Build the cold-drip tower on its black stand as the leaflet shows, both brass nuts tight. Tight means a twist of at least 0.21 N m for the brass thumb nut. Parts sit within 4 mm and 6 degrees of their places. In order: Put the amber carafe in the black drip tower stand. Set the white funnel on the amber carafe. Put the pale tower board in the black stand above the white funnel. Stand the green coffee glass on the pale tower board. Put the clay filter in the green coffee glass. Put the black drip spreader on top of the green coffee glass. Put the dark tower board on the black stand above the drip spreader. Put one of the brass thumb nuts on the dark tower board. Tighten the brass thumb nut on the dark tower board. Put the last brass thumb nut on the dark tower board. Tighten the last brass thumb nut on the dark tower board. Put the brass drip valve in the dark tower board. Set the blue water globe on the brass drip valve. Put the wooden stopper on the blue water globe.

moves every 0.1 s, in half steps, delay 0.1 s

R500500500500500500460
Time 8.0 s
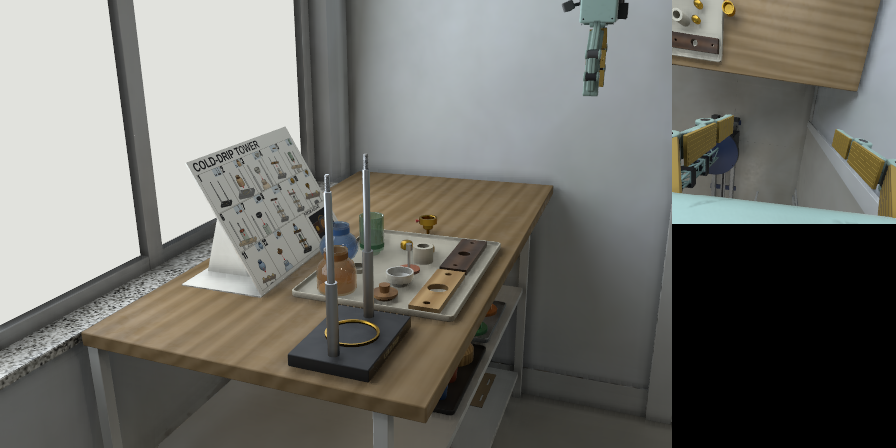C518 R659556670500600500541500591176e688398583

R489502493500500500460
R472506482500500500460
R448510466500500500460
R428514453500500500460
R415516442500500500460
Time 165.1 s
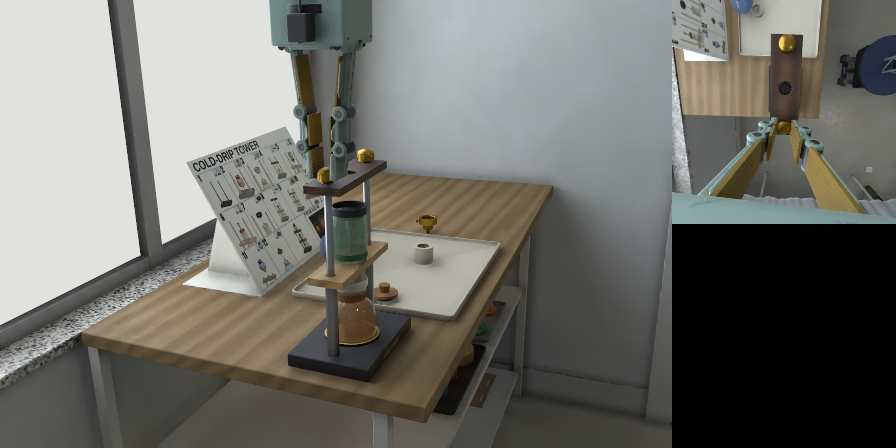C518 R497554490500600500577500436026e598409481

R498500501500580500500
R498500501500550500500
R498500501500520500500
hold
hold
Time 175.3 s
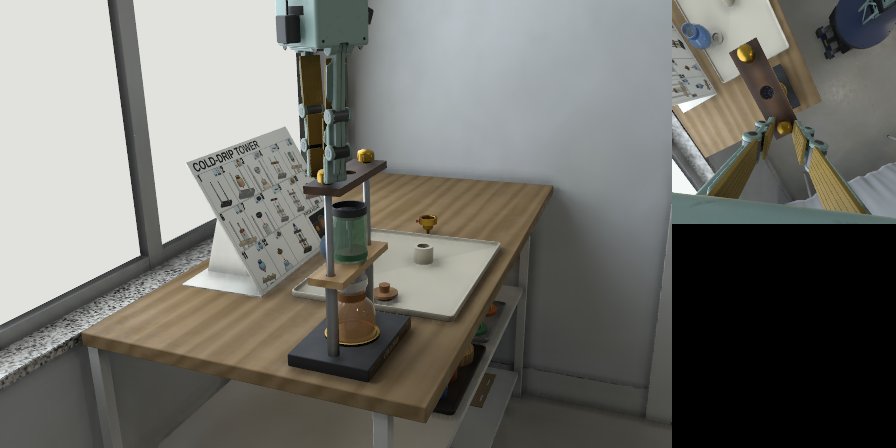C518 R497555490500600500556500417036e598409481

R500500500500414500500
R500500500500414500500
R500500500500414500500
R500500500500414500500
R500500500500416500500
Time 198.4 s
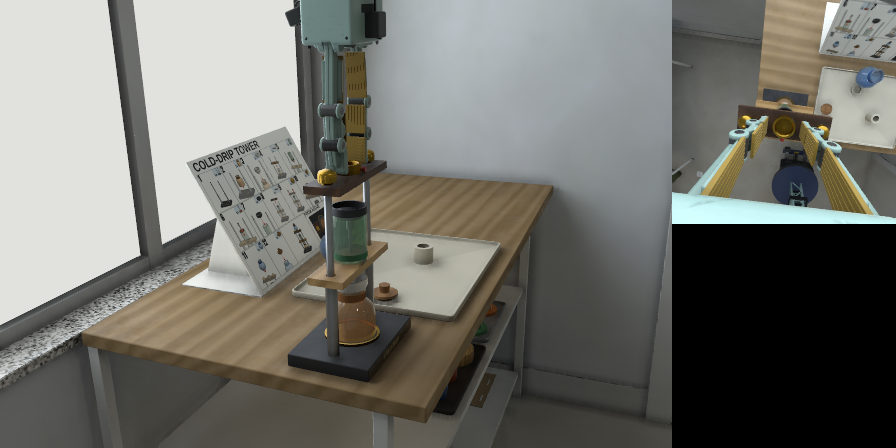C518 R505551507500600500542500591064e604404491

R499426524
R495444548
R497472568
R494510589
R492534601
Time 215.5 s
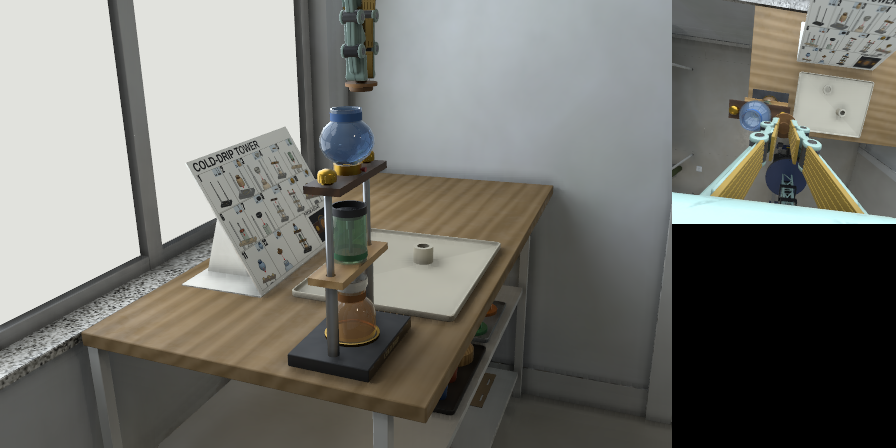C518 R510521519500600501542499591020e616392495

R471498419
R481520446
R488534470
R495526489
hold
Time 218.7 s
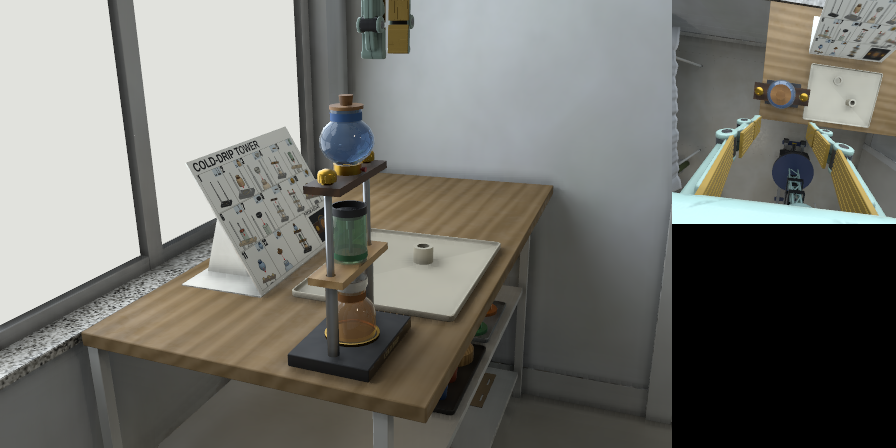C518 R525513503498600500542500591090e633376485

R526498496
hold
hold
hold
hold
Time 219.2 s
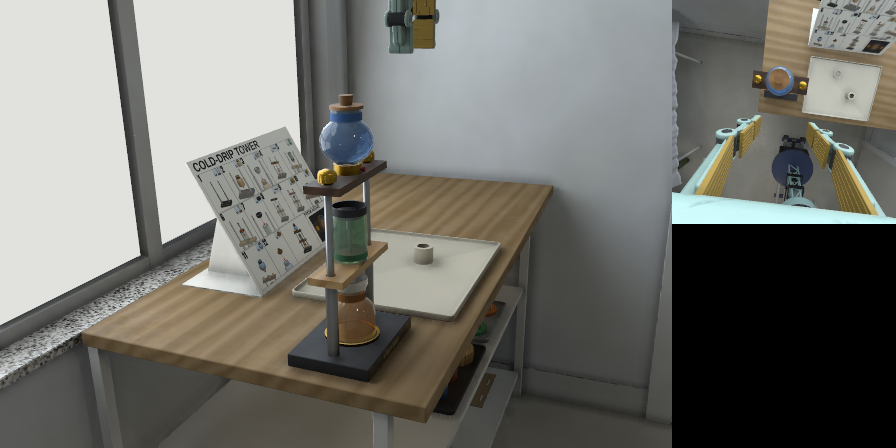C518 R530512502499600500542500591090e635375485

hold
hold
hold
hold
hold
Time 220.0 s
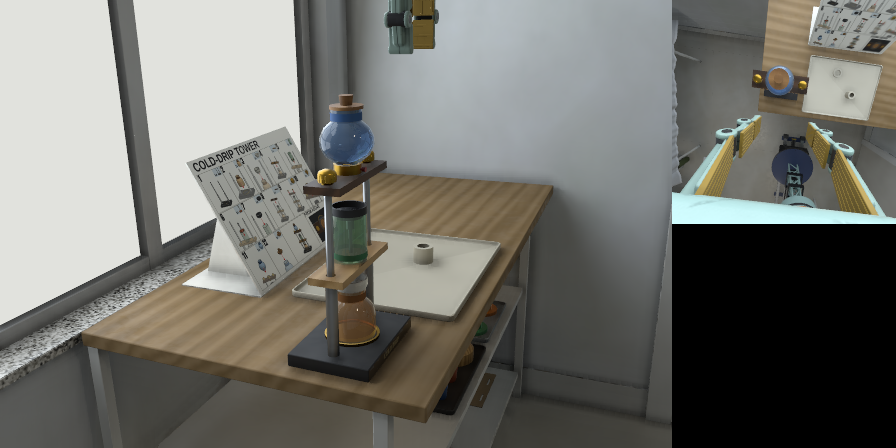C518 R530512502500600500542500591090e635375485

done
